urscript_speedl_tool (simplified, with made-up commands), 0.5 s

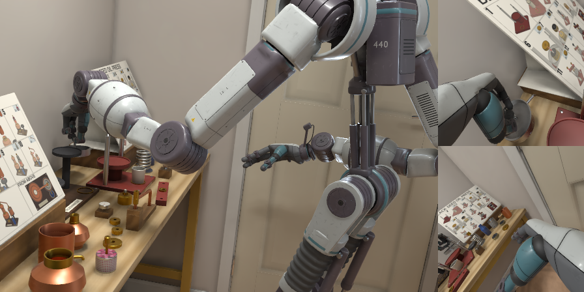R 192 566 1893, -81 42 -41, -38 16 91, 119, tips 21 -14 152, 30 130 154, 6 130 154. L -425 523 1780, -1 100 0, 69 1 -73, 0, tips 24 -44 133, 27 -67 136, 9 -55 79. Base. Camera 634, 3 26 96, 99 -11 0

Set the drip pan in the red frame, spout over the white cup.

right: speedl(in_tool([0.000, 0.000, 0.000, 0.00, 0.00, 0.00]), a=5)
right: rq_move(0)
right: set_thumb([0.000, 0.000, 0.000])
right: set_index([0.000, 0.000, 0.000])
right: set_middle([0.000, 0.000, 0.000])
left: speedl(in_tool([0.033, 0.044, -0.146, 0.00, -0.02, 0.69]), a=5)
left: rq_move(255)
left: set_thumb([0.001, -0.004, -0.002])
left: set_index([0.001, 0.004, -0.002])
left: set_middle([0.000, 0.000, 0.000])
set_base([0.000, 0.000, 0.000])
